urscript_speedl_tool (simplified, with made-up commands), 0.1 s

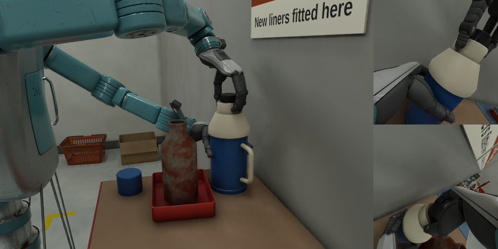R 99 155 730, 0 100 0, 55 0 -83, 49, tips 14 14 124, 21 79 125, 4 77 125. L 102 279 732, 34 34 -88, -93 0 -36, 95, tips 16 11 123, 21 -102 125, 5 -95 126. Base. Camera 379, -1 27 96, 100 4 0

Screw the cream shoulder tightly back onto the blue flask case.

right: speedl(in_tool([-0.003, -0.002, 0.002, -0.01, 0.04, 0.91]), a=5)
right: rq_move(164)
right: set_thumb([0.000, 0.000, 0.000])
right: set_index([0.000, 0.000, 0.000])
right: set_middle([0.000, 0.000, 0.000])
left: speedl(in_tool([0.000, 0.000, 0.000, 0.00, 0.00, 0.00]), a=5)
left: rq_move(44)
left: set_thumb([0.000, 0.000, 0.000])
left: set_index([0.000, 0.000, 0.000])
left: set_middle([0.000, 0.000, 0.000])
set_base([0.000, 0.000, 0.00])
